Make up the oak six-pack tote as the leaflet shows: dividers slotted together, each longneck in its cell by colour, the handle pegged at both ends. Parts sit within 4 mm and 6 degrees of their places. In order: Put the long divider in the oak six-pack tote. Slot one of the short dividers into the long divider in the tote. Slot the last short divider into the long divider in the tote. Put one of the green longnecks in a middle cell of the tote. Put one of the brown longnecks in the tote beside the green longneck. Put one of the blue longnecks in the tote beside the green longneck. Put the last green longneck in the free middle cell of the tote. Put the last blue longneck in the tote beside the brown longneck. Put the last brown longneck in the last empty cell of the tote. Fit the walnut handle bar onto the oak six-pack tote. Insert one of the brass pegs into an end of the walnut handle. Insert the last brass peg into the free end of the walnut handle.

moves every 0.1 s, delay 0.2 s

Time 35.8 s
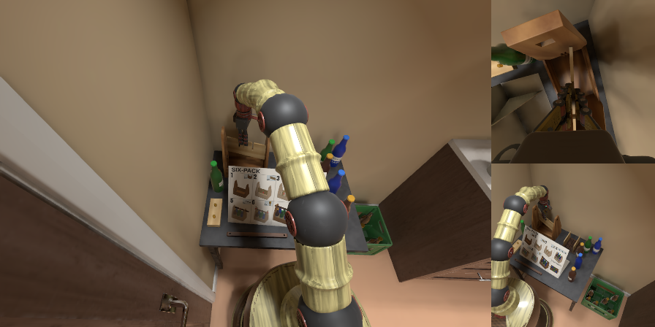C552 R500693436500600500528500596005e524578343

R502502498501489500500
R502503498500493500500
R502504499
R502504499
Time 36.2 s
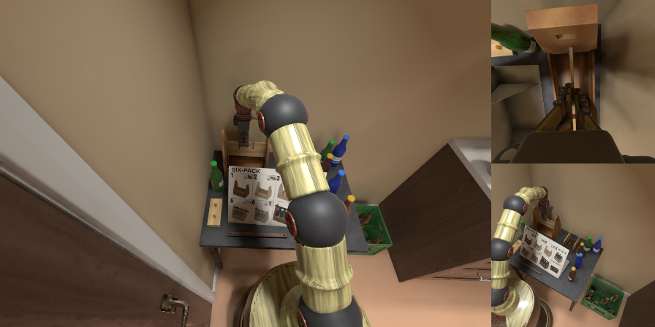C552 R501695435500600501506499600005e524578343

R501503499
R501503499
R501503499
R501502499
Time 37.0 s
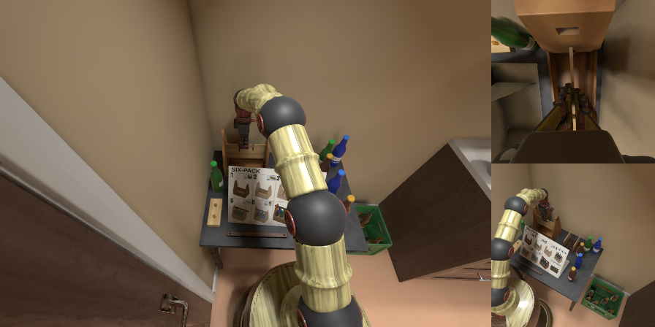C552 R501699435500600500504500600005e523580344

R501523499
R501524499
R502524499
R502523498
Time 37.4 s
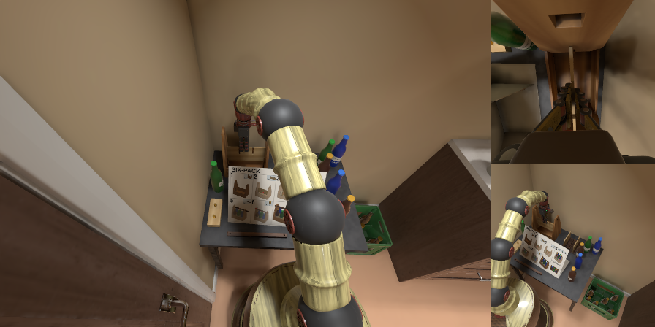C552 R500706435500600500504500600005e523583346

R501519498
R501514499
R501507499
hold
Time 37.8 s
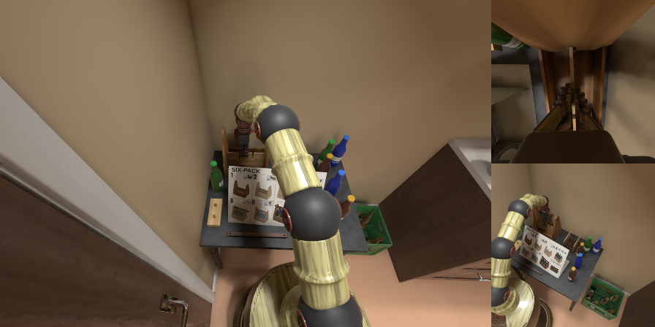C552 R501716435500600500504500600005e522589348

hold
hold
hold
R501499499500500501518
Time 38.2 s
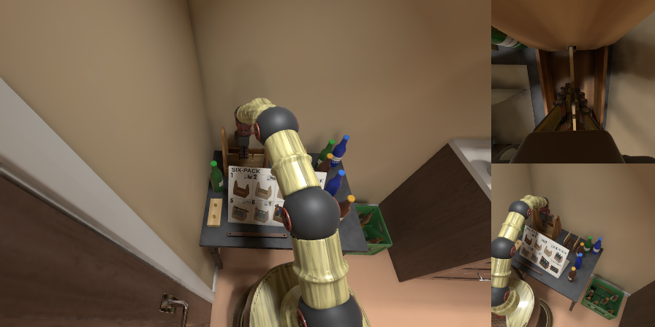C552 R501719435500600500504500600005e522591349

hold
hold
hold
hold
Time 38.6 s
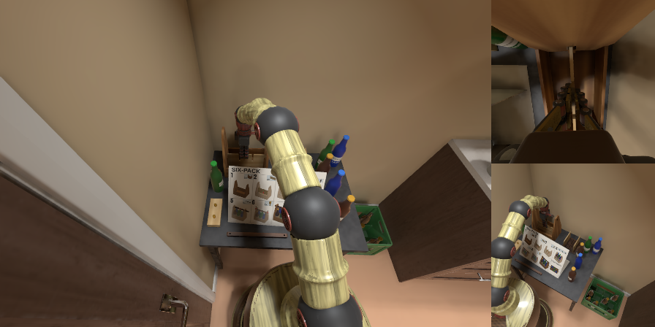C552 R500719435499600500504500600005e522591349

hold
hold
hold
hold
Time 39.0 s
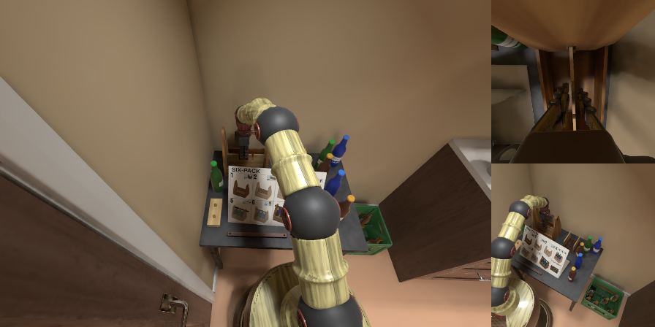C552 R500719435499600500504500600022e522591349

hold
R501486499500501500500
R502472499500502500500
R502457499500504500500
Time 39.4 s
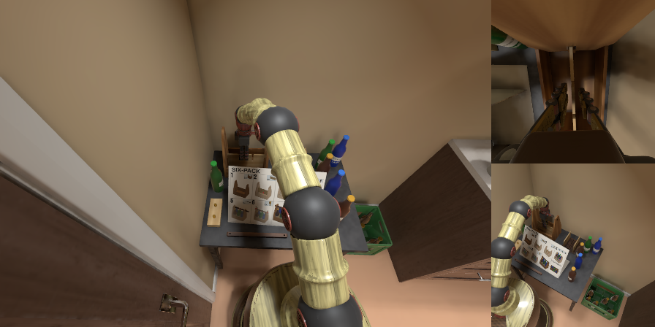C552 R501719435499600500504500600024e522591349

R503450497500506500500
R505445497500508500500
R509446494500511500504
R515448491499514500500
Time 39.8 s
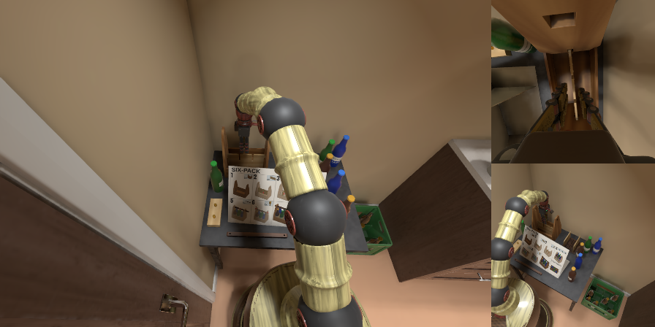C552 R501700435499600501511499599024e523581344

R519448488499516500500
R524451488499518500500
R529453489499519500505
R534457492499519500500
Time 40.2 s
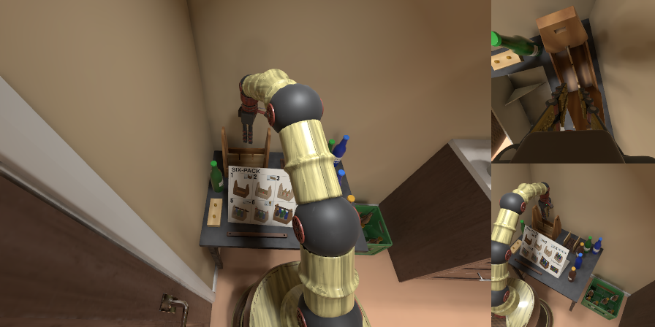C552 R507678431499600501532499595025e527567336

R538461494499519500497
R541470495499519499500
R544480495499518499500
R545494495499518500507
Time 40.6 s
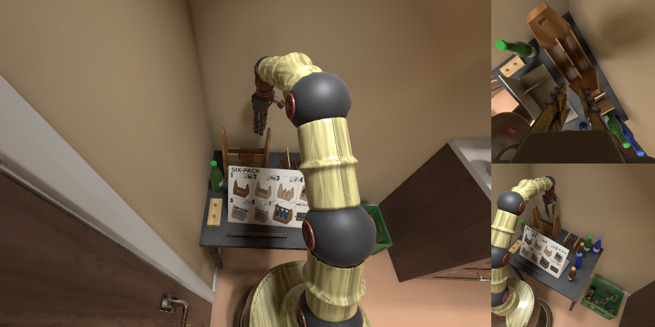C552 R522661428499600501558500582029e535557329

R546507496500519500500
R545520496500519499500
R543527496500518499500
R539533496500518500500
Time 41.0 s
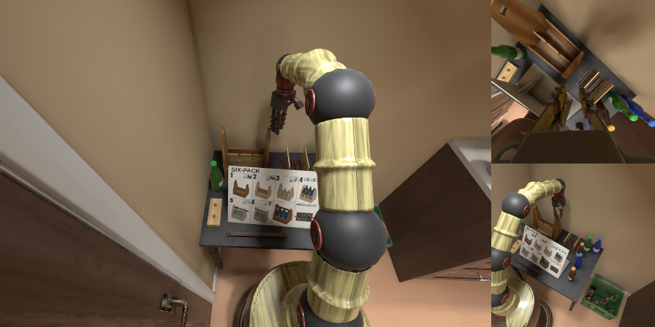C552 R541661426499600501578500563026e543555327

R533535497500519500500
R525540496500519499500
R517542497500518499500
R509545497500518499500
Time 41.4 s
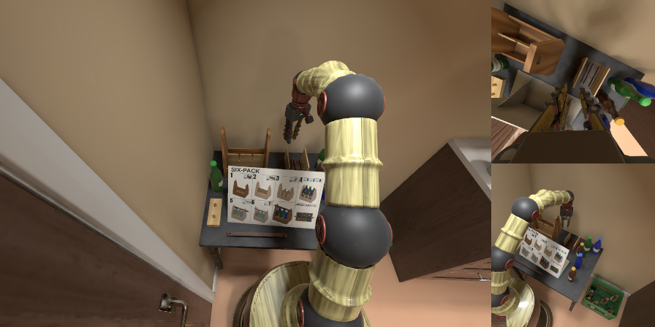C552 R556676425499600500592501539026e550559330

R503547498500518499500
R500543499501516499500
R499536498501514500500
R499525498501510500500
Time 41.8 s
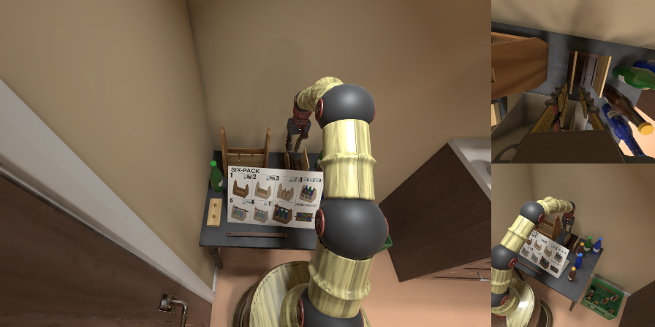C552 R560697425500600499599500512026e552568337

R500514498501506500500
R499506499
R499502499500501500500
R499500499
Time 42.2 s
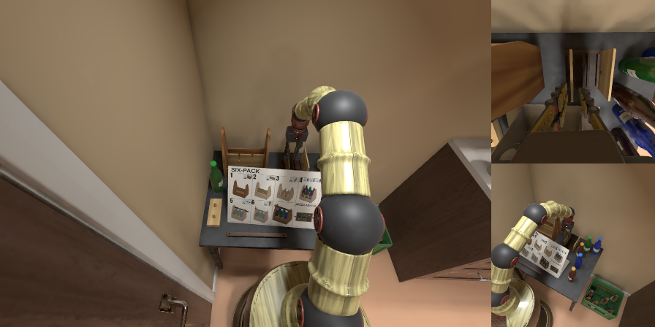C552 R560707424500600500600500499026e553574340

hold
hold
hold
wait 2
R499498499
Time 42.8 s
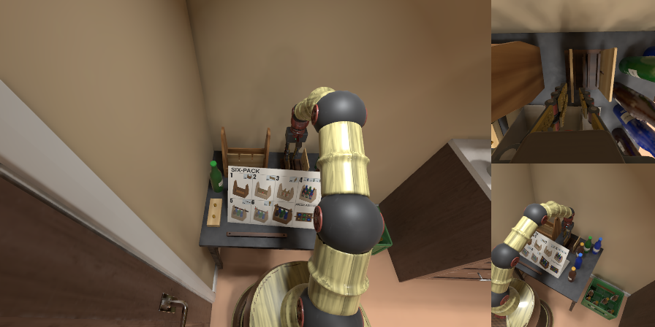C552 R560708424500600499600500499026e553575341

hold
R499498499
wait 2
R499506496501501500500
R498514493
R498518493
R499517496501500499485
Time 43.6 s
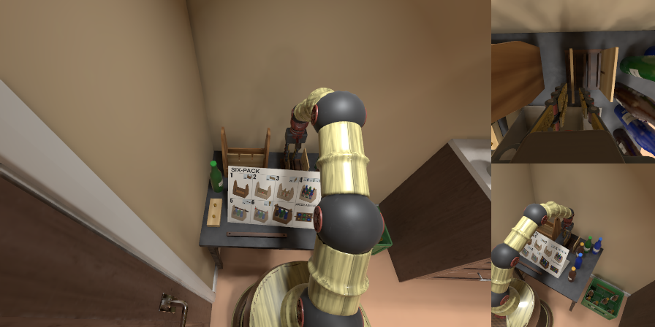C552 R560710424500600500600500498026e553575341

R500515497
R499512497500500500500
R500505499
R500500499
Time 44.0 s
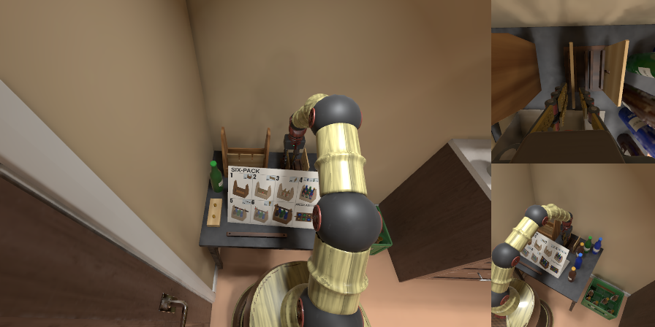C552 R559718422500600501600500498026e553578343

hold
R499498499500500500484
hold
hold
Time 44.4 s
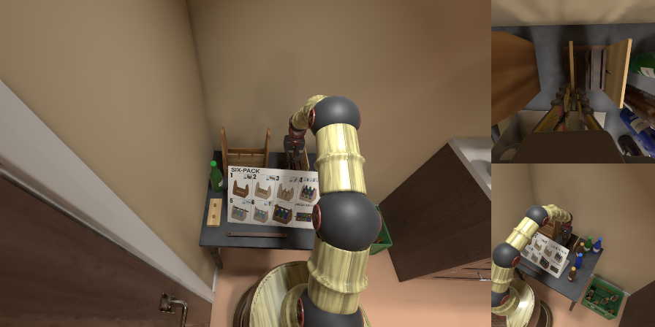C552 R559719422500600500600500498010e553579343

R500498499
hold
hold
hold
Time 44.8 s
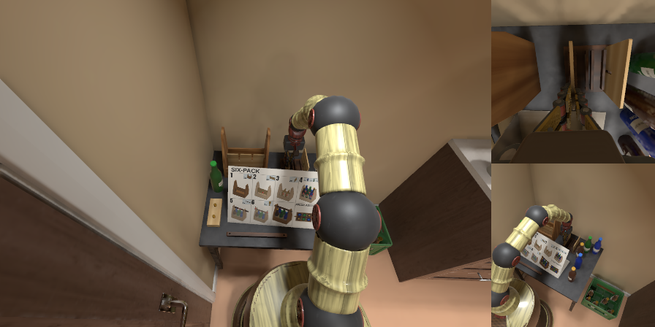C552 R559719422500600500600500498005e553579343

hold
R500487499
R500473499
R499458499
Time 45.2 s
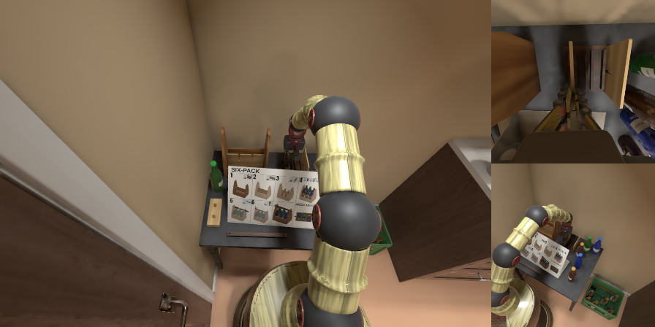C552 R559719422500600500600500498005e553579343

R497451497
R495446500
R493446501
R489446501
